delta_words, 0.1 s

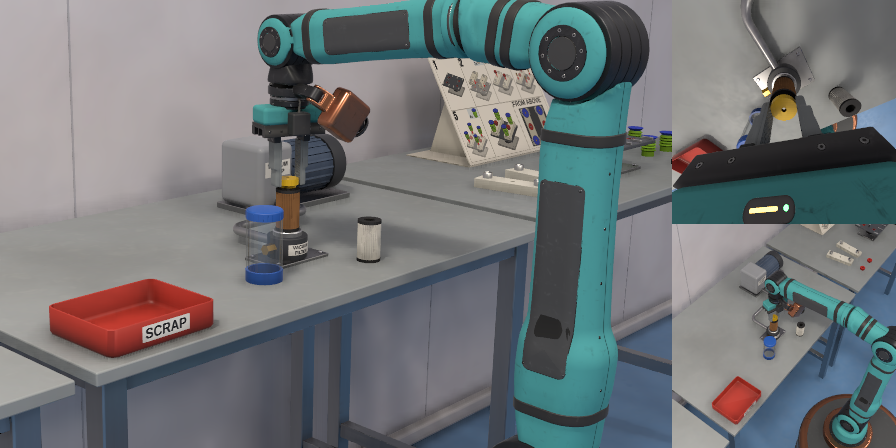R -69 393 1797, 0 100 0, 87 0 50, 33. Camera 530, 1 25 97, 100 -2 0

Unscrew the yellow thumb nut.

R up 1 ccw 2 close 8
